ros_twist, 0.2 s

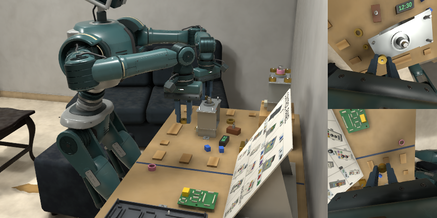R 432 -312 183, 1 0 -100, -100 1 -1, 22. L 441 40 138, 0 1 -100, -62 -78 -1, 23. Base. Camera 686 -1379 649, -27 89 -37, 96 28 -3

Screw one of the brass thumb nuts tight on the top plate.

right_twist: {linear: {x: 0.000, y: 0.000, z: 0.000}, angular: {x: 0.00, y: 0.00, z: 0.00}}
right_gripper: {position: 0.000}
left_twist: {linear: {x: 0.000, y: -0.002, z: -0.001}, angular: {x: 0.00, y: 0.00, z: 1.04}}
left_gripper: {position: 0.038}
cmd_vel: {linear: {x: 0.000, y: 0.000}, angular: {z: 0.00}}
